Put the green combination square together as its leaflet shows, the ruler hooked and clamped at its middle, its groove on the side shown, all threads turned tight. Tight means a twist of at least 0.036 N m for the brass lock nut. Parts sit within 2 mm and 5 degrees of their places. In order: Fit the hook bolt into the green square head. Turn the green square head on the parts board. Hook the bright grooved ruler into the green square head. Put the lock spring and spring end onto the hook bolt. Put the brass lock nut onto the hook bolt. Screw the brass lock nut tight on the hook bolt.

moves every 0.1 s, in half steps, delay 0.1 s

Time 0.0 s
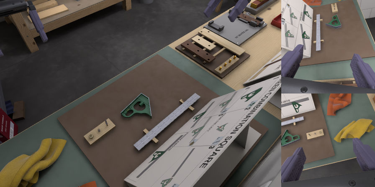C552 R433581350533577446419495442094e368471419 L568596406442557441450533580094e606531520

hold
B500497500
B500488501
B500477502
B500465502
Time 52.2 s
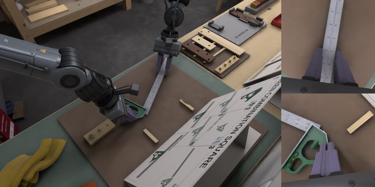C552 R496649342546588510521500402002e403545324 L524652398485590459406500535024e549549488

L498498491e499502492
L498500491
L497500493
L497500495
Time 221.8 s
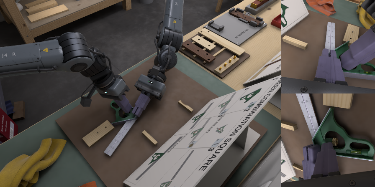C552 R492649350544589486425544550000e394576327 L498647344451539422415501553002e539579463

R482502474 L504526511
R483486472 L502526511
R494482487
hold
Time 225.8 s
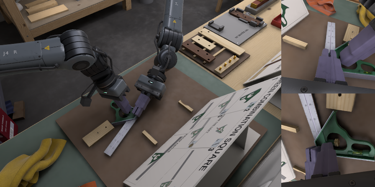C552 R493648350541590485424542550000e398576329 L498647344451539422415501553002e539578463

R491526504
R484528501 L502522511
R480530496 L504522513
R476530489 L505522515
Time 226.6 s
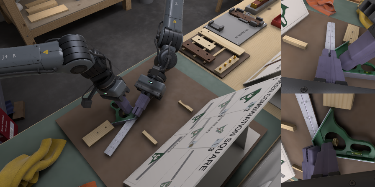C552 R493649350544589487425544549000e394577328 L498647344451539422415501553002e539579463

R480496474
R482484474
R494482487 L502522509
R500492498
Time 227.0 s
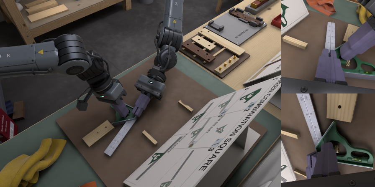C552 R490647345541590485424542550000e393575327 L498647344451539422415501553002e539578463

hold
hold
R510504522
R521510540e535504510
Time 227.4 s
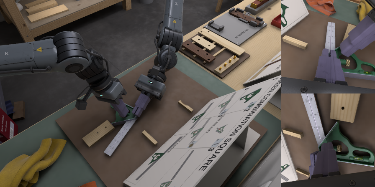C552 R490646345540590485424542550000e393575327 L498647344451539422415501553002e539578463

R516524534 Le499494492
R500532512
R489528502 L502522511
R484528501 L504522511
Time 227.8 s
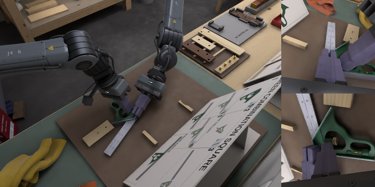C552 R493649350541590485425543550000e397576328 L498647344451539422415501553002e539577462

R478528496 L504522513
R476530489 L505522515
R474530485
R471530482 L507522518
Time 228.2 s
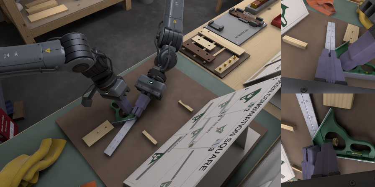C552 R493649350543589486425544549000e395576328 L498647344451539422416501554002e539578462

R473524481
R475518479
R478512478 L507522516
R480506476
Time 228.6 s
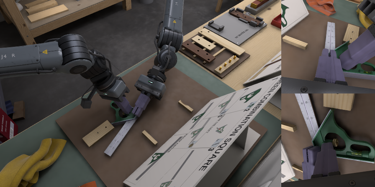C552 R492649349543589487425544550000e394576328 L498647344451539422415501553002e539578462

R486502479
R495492495 L504522513
R504488509 L502522511
R509492516 L501522508
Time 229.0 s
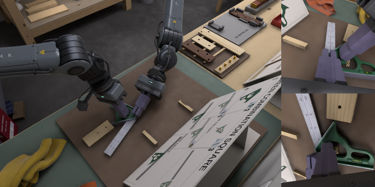C552 R490648346540590485424542550000e395575327 L498647344451539422415501553002e539578463

R512500521
R510506520
R503518515
R496528509
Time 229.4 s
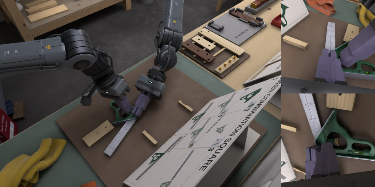C552 R493648349540590485424542550000e398575328 L498647344451539422415501553002e539578462

R487526506 L502522511
R479528504 L504522511
R474530499 L504522513
R471530495 L506522513
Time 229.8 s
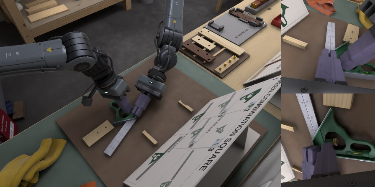C552 R493649350543589485425544549000e395577328 L498647344451539422416500554002e539578462

R467530490 L507522516
R466530486501502508500
R469524482
R473520481
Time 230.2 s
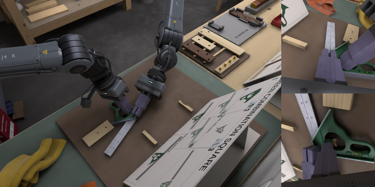C552 R492649350544589486426545550000e393577328 L498647344451539422416501553002e539578462

R477512480
R480506476
R482500476
R492492488 L506522513
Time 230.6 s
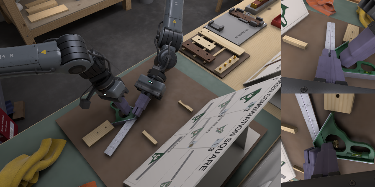C552 R491649347542590486425543550000e393576327 L498647344451539422415501553002e539578463

R499486496 L502522511
R497486495 L501522508
R497492495
hold
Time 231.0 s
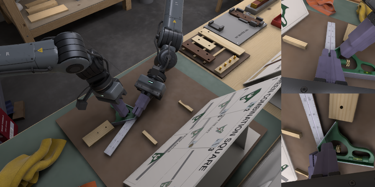C552 R490646345541590485424542550000e393574327 L498647344451539422415501553002e539578463

L502522509
hold
R501502506
R512506523
R521510539e533504510
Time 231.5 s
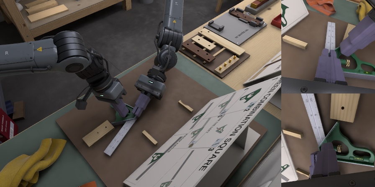C552 R490646345540590485424542550000e395575327 L498647344451539422415501553002e539578463

R514522533
R499532514
R489530504
R484530501 L504522511
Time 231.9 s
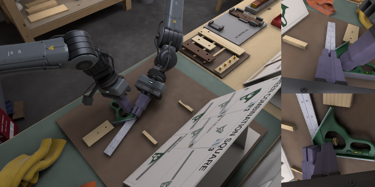C552 R493649350541590485425543550000e398576329 L498647344451539422416501554002e539578463

R478530496 L504522513
R476530489 L506522513
R474530485 L507522516
R471530482
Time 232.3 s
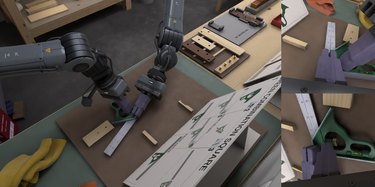C552 R493649350543589486425544550000e395577328 L498647344451539422416500554002e539578462

R471532480
hold
hold
hold
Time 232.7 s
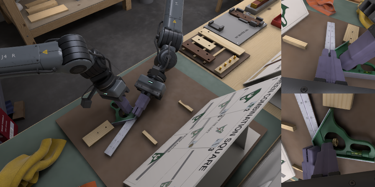C552 R493649350544589487426544550000e394577328 L498647344451539422415501553002e539578462

hold
R478524488
R483518491 L506522513
R487510492 L504522511
R491502492
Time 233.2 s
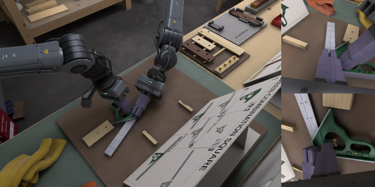C552 R492649350543589486425544550000e395577328 L498647344451539422415501553002e539578463

R491496492 L502522509
R490488488
R480488486
R474488485
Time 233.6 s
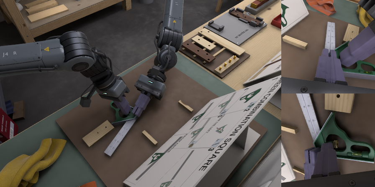C552 R491647348541590485425542550000e395575327 L498647344451539422415501553002e539578462

R479496490
hold
R500502502
hold
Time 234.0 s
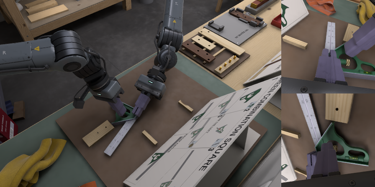C552 R488646346540590485424542550000e392574326 L498647344451539422415501553002e539578462

hold
R514502521
R526508537
R517522532
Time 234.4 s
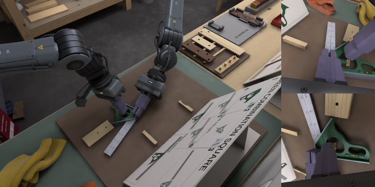C552 R490647348540590485424542550000e394575327 L498647344451539422415501553002e539578463

R499532514
R489528502
R484532499e488504498 L504522511
R479534492 L504522513
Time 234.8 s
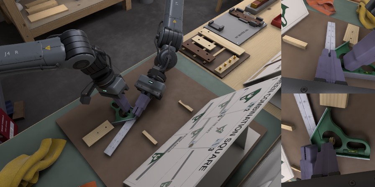C552 R491649351542589484425544550000e396576328 L498647344451539422416501554002e539578463

R476534487 L506522513
R476534487 L507522516
R475534483
R479526482 L506522513
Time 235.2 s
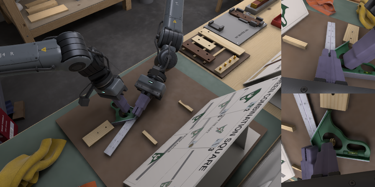C552 R491649350544589486426544550000e394576327 L498647344451539422416501554002e539578463

R485516483 L504522511
R490504486
R497492493 L502522509
R508490510
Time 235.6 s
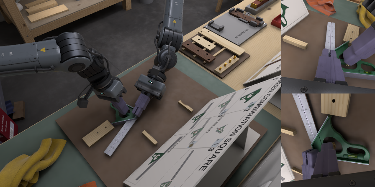C552 R490648348540590485424542550000e395575327 L498647344451539422415501553002e539578463

R511498518
R503516515
R496528509
R489526506 L502522511
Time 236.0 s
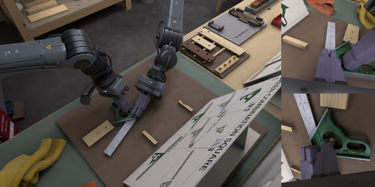C552 R491649351541590484425543550000e397576328 L498647344451540422415501553002e539578463

R481530505
R476532498 L504522513
R473534493 L506522513
R470534486 L507522516
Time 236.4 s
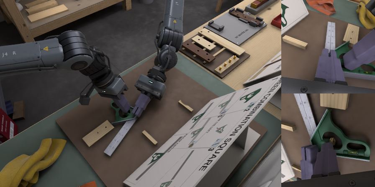C552 R491649351543589485426545550000e395576328 L498647344451540422416500554002e539578463

R469534482
R475526481 L506522513
R485516481 L504522511
R492504486
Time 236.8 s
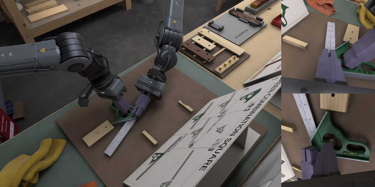C552 R490649350542590486425543550000e394576327 L498647344451539422415501553002e539578462

R497492493 L502522509
R508490510
R511498518
R503516515
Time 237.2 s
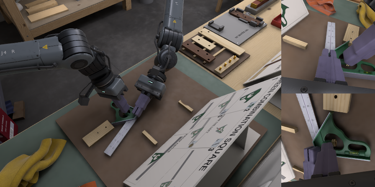C552 R491648350540590485424542550000e397576328 L498647344451539422415501553002e539578462

R496528509
R491526504 L502522511
R486530501
R481532494 L504522513
